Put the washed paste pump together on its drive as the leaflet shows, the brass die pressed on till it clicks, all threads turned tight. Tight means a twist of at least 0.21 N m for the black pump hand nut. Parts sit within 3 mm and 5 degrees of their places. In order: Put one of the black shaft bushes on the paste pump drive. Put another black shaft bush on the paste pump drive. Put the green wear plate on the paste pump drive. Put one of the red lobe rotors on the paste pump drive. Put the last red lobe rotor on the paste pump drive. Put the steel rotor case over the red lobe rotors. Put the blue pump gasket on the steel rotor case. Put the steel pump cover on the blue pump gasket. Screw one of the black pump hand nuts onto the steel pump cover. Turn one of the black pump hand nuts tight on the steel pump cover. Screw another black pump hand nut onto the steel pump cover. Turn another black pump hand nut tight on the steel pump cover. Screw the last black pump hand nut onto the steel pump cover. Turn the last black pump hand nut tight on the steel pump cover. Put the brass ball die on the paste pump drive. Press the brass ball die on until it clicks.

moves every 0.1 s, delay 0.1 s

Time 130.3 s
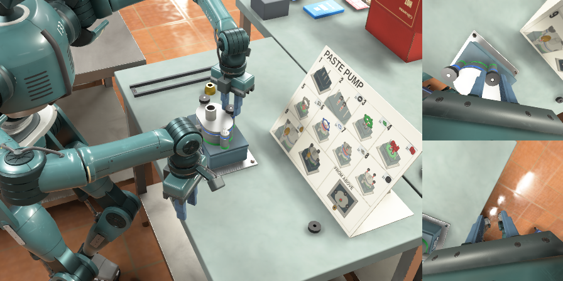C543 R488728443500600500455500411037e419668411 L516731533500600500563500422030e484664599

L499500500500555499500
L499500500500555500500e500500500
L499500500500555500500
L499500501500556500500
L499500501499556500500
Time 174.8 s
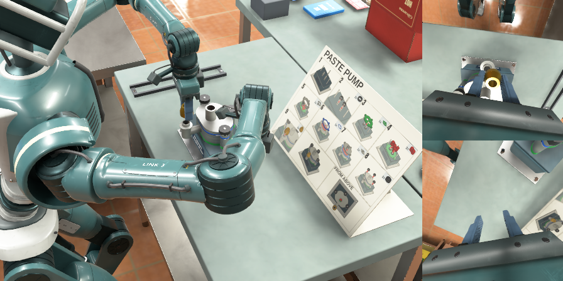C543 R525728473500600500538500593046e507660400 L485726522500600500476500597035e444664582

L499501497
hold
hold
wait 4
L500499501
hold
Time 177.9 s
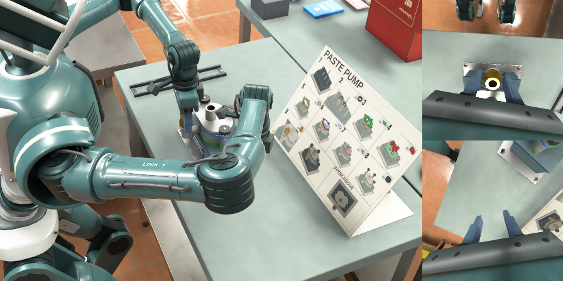C543 R525728473500600500538500593046e507660400 L485730520499600500478500598046e445666582

L500480500
L500489500
L500496500e499495500
Le499496500
L500500500500500500469
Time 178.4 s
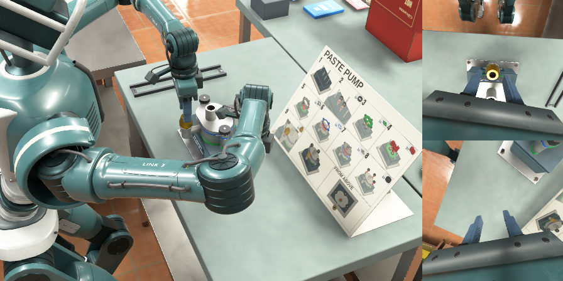C543 R525728473500600500538500593046e507660400 L485723520500600500478500597046e444662582

hold
hold
hold
hold
hold
hold
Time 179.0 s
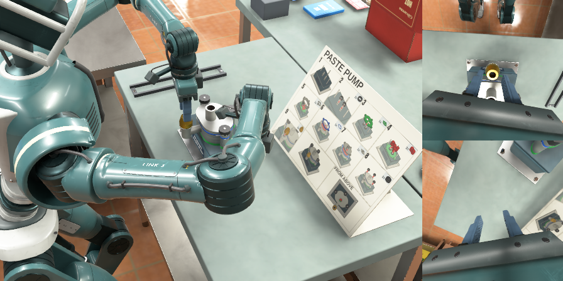C543 R525728473500600500538500593046e507660399 L485723520500600500478500597036e444662582

hold
hold
hold
L500501500
L500504500
L500507500
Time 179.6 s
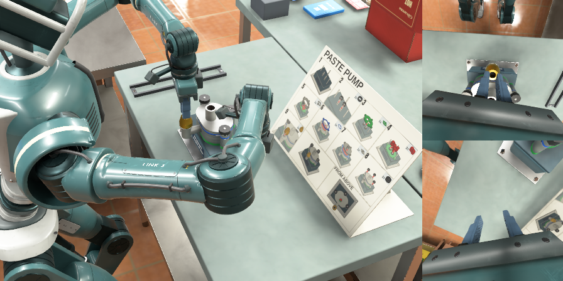C543 R525728473500600500538500593046e507660399 L485723520500600500478500597015e444662582

L500508500
L500508500
L500512500
L500515500
hold
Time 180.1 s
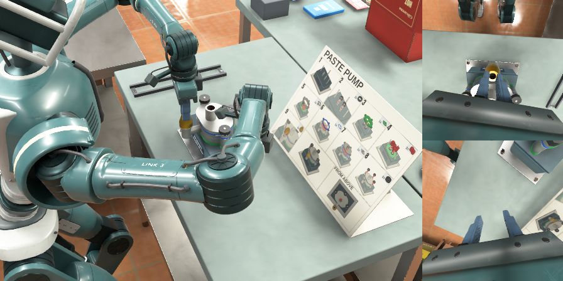C543 R524727472500600500538500593046e507660400 L485725520501600500478500597015e444663582

hold
L500510500
L500505500
L500501500
L500497500499500500531
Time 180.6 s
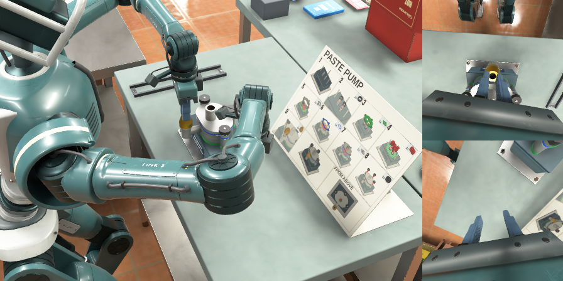C543 R525728473500600500538500593046e507660400 L485725520500600501478499597015e444663582

L500496500
hold
hold
hold
hold
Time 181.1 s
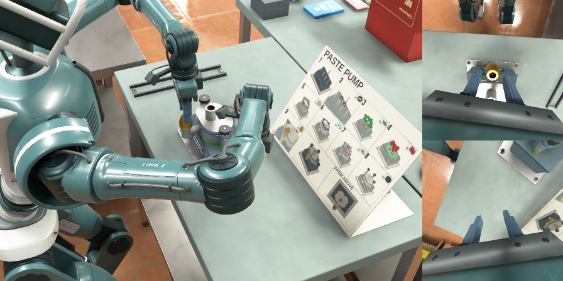C543 R525728473500600500538500593046e507660399 L485724520500600500478500597046e444663582

L500502500
L500508500
L500514500
L500516500
L500515500
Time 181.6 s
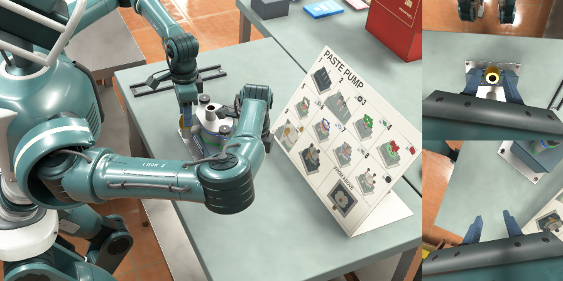C543 R525728473500600500538500593046e507660399 L485728520500600500478500597046e444664582

L500509500
hold
hold
L500500500500500500460
L500500500500500500460
L500500500500500500460
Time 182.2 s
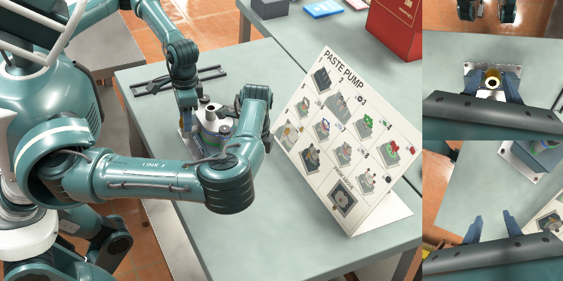C543 R525728473500600500538500593046e507660399 L485731520500600500478500597042e445667582

L500500500500500500465
hold
L500499500
L500498500
L500497500
L500496500
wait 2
L500496500500500500511
hold
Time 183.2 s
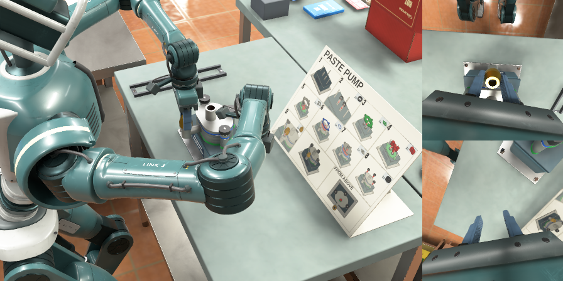C543 R525728473500600500538500593046e507660399 L485731520500600500478500597037e445666582

hold
hold
L500497501
L500489500
L498480500500501500503
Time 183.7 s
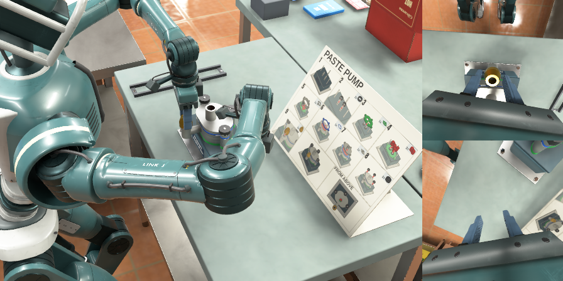C543 R525728473500600500538500593046e507660399 L485727520500600500478500597046e444665582

L493473501500502500500
L481481502501504500512e489485507
L465500502501508500500
L458514503500510500510
L460518503500510500500
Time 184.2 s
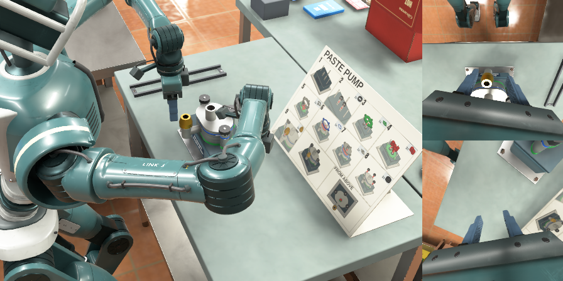C543 R525728473500600500538500593046e507660399 L472723521501600500489500599068e438661587

L468516502500508501500
L478512501500505501500
L487508501500503500500
L494503501
L499500500500500501503
